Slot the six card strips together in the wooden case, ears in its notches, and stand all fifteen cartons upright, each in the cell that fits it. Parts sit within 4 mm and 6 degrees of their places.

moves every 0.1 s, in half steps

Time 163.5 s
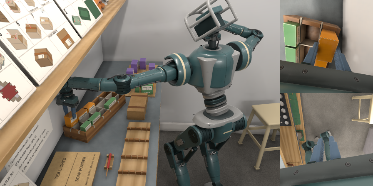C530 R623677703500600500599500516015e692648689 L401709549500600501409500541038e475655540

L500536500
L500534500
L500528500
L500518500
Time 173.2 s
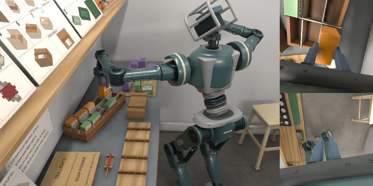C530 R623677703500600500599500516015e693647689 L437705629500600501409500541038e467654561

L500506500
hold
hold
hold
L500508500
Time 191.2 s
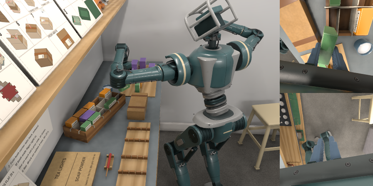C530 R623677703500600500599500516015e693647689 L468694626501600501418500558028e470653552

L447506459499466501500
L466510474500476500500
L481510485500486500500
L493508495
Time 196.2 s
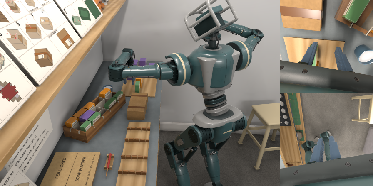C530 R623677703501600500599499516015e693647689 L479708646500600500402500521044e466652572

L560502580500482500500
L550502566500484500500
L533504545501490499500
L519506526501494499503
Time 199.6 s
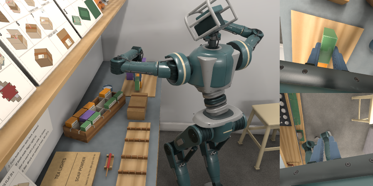C530 R623677703500600500599499516015e693647689 L490709662500600501400500508028e466651590

L488412481499502501500
L469430452499506501500
L452456422500510500500
L443480403499512499500
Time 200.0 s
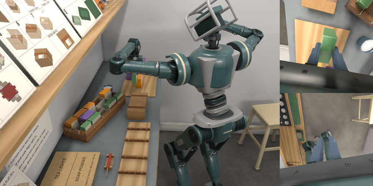C530 R623677703500600500599500516015e693647689 L484695652499600501401499512028e466648579

L438494397499512499500
L437498395500512500500
L437498393499512501500
L438500394499512501500
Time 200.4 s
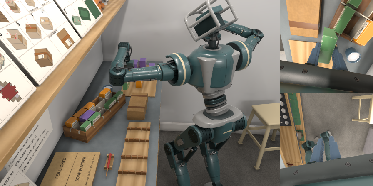C530 R623677703500600500599500516015e693647689 L471694629500600501402500521028e469652555

L437500395500512500500
L437500395500512500500
L437500395497512500500e544528427
L437500395497512500500
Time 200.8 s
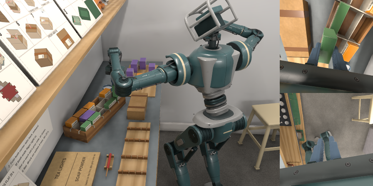C530 R623677703500600500599500516015e693647689 L458694607500600501405500530028e478657536

L438500397500512500500
L442500401499510501500e540496449
L447500410499510501500e534472458
L455502427499510501500e527466467
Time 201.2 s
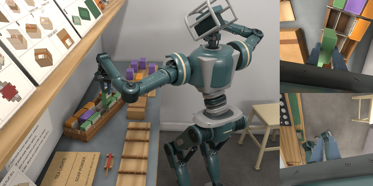C530 R623677703500600500599500516015e693647689 L445694586500600501407500538028e486657525

L464506443500508500500e521482478
L479510465e513496488
L489514483e507500493
Le503500497
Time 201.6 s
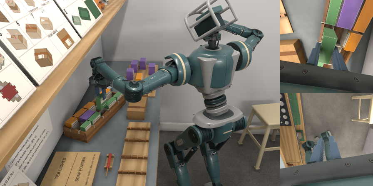C530 R623677703500600500599500516015e693647689 L440696577500600501409500541028e490655522

L499502499
hold
hold
L500510500
L499522501497502500500
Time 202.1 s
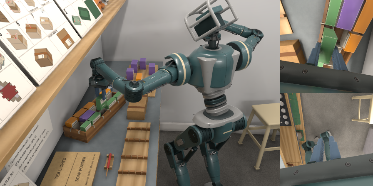C530 R623677703500600500599500516015e693647689 L440697577500600501409500541028e490655522

L500532500
L500536500
L500530500
L500520500
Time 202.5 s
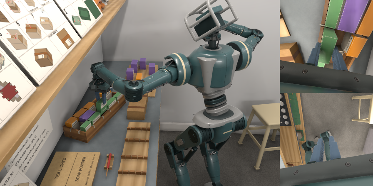C530 R623677703500600500599500516015e693647689 L440704577500600500409501542028e490654522

L500514500e500506497
L500512500e500506497
Le503506500
hold
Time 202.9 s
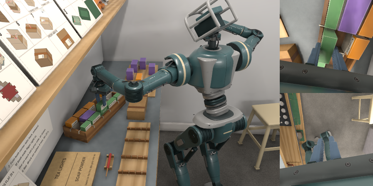C530 R623677703500600500599500516015e693647689 L440707577500600500409500542028e490655522

hold
L503510500
L501520501
L500530500
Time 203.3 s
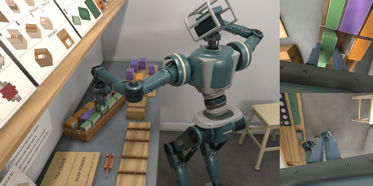C530 R623677703500600500599500516015e692647689 L440709577500600500409500542028e490655522

L500536500
L501534499
L500528500
L500518500
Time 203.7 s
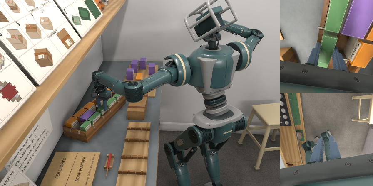C530 R623677703500600500599500516015e692647689 L440716577500600500409500541028e490655522

L500512500
hold
L500500500500500500510
L500500500500500500507
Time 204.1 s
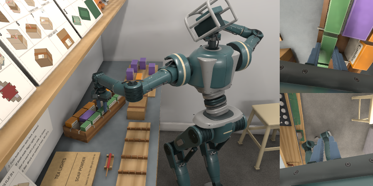C530 R623677703500600500599500516015e693647689 L440717577500600500409500541033e490655522

L500500500
hold
L500498500
L500488500
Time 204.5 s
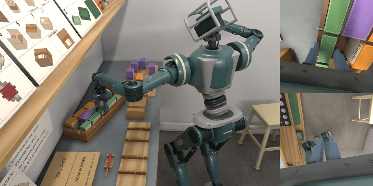C530 R623677703500600500599500516015e693647689 L440717577500600500409500541035e490655522

L503474503
L509458516500496500500
L518448538500494500504e488504508
L535460571500490500500e479506525
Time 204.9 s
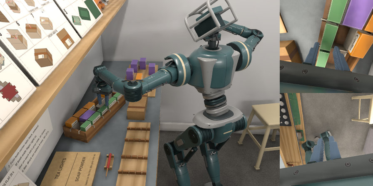C530 R623677703500600500599499516015e692647689 L443708582500600500408500539039e489655523

L550478596500486500507e463504539
L556488606500484500500
L556488609500484500503
L558488610501484499500
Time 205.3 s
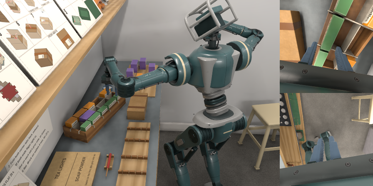C530 R623677703501600500599499516015e693647689 L454705605500600499404500528045e480655533

L559488609501484499503
L558488607500484500500
L556488609500484500503
L556488609501484499500
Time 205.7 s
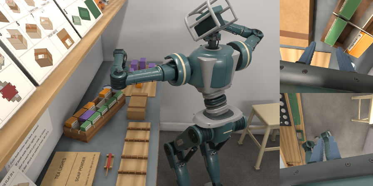C530 R623677703501600500599499516015e693647689 L467702629500600499401500516051e470654552

L556488609503484500500
L558488607501484501500e481490612
L556488606500486500505e488486611
L550488596500488500500
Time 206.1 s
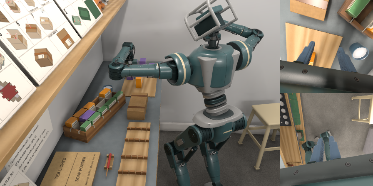C530 R623677703501600500599499516015e693647689 L479700651500600499400500505056e465652576

L540492580500488500500
L527494556503492500500
L518496535503496500500
L509498516
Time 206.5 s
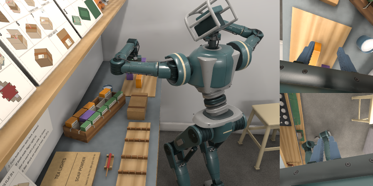C530 R623677703500600500599499516015e693647689 L484698662500600500400500500056e466652590

L503500506500498500500
hold
hold
B502499499
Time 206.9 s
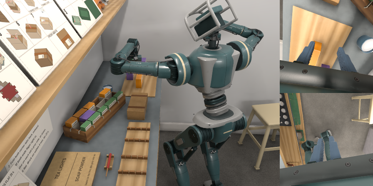C530 R623677703500600500599500516015e693647689 L485699662500600500400500499056e466652590

B509496491
B521489479
B531484468
L501500504 B533484467
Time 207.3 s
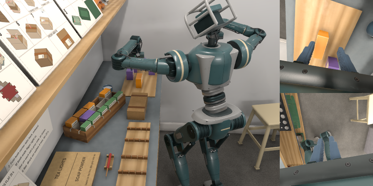C530 R631677712500600500600500510015e698647692 L490699681500600500400500506056e467652606

B524489477
hold
hold
hold
